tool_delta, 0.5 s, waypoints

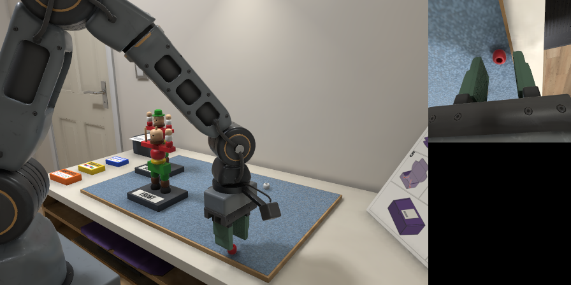R 27 331 523, 0 100 0, -68 0 -73, 35. Base. Camera 382, -1 26 96, 100 2 0

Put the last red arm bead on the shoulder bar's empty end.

R500499518 B500500500
